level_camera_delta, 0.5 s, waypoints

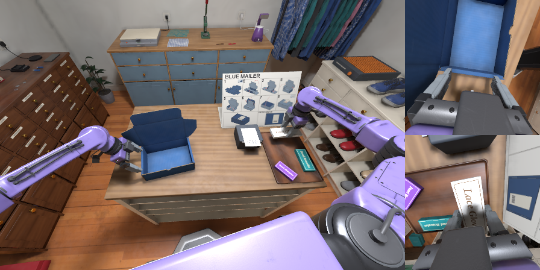R 434 590 494, 0 100 0, -9 0 100, 56. L -290 598 328, 37 92 10, 23 1 -97, 93. Base. Head -16 52. Camera 1537, 0 79 62, 100 0 0

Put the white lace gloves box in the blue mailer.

R480475500500500500495 L499508499500498501501 B500500500
